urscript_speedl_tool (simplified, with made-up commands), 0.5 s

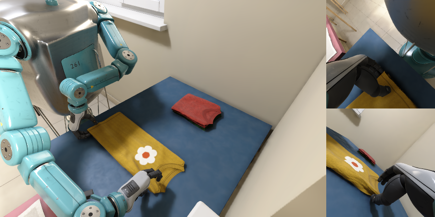R -27 563 262, 38 85 36, 62 -53 58, 42, tips 15 18 124, 21 75 125, 4 75 125. L -306 567 511, 36 85 38, 58 -52 62, 43, tips 15 -18 125, 21 -76 125, 4 -75 125. Base. Camera 598, 2 65 76, 100 -3 0

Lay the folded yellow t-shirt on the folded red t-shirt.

right: speedl(in_tool([-0.001, 0.009, -0.055, 0.14, 0.00, 0.00]), a=5)
right: rq_move(144)
right: set_thumb([0.000, 0.000, 0.000])
right: set_index([0.000, 0.000, 0.000])
right: set_middle([0.000, 0.000, 0.000])
left: speedl(in_tool([0.000, 0.021, -0.049, 0.20, 0.01, -0.01]), a=5)
left: rq_move(143)
left: set_thumb([0.000, 0.000, 0.000])
left: set_index([0.000, 0.000, 0.000])
left: set_middle([0.000, 0.000, 0.000])
set_base([0.000, 0.000, 0.000])
